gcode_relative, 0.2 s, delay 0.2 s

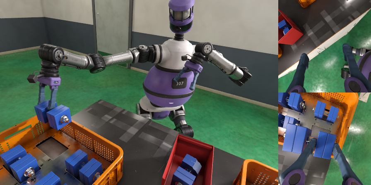R 470 -773 225, 25 -21 -95, -68 -73 -2, 47. L 395 -109 249, 20 -48 -86, -92 -38 0, 100. Camera 1124 -555 622, -85 23 -48, 23 97 6

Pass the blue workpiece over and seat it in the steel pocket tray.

T1 G91 G1 X4.0 Y-7.6 Z-37.2 A-0.1 B0.0 C-0.3 S37.0
T2 G91 G1 X0.0 Y0.0 Z0.0 A0.0 B0.0 C0.0 S100.0
